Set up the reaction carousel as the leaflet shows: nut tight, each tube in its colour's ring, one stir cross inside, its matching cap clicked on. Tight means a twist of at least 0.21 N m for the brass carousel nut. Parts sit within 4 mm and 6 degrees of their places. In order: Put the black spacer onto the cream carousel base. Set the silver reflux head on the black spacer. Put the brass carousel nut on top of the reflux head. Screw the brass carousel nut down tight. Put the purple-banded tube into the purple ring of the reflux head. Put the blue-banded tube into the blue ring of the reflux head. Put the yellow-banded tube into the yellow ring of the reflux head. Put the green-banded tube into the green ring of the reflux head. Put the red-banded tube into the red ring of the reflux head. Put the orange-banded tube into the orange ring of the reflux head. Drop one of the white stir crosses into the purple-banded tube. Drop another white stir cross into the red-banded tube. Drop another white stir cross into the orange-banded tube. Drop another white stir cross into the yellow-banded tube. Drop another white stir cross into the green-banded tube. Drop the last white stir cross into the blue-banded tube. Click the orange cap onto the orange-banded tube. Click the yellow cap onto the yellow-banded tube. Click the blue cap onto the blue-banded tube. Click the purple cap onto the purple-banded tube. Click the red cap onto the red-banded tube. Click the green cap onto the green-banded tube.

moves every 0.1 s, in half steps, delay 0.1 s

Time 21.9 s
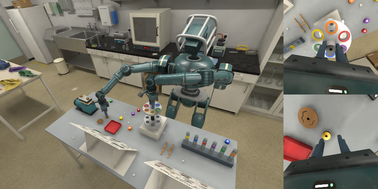C539 R399728468500600500473500596042e453643511 L503672428500600500466500594028e574606407

L500504500
hold
hold
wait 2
R500514488 L502520500
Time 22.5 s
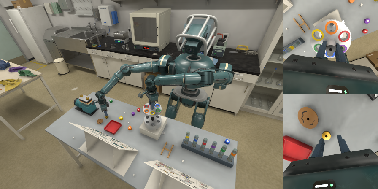C539 R399728468500600500473500596042e453642511 L503673428500600500466500594028e574607407

R499528476 L502544500
R499536480 L500558500500502500500
R500534492 L500556500
R500520498 L500542500
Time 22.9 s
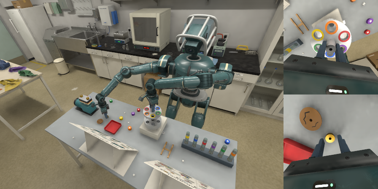C539 R399733464500600500473500596042e453646505 L503682428500600500466500594028e573611406

L502526500
hold
L500500500
hold
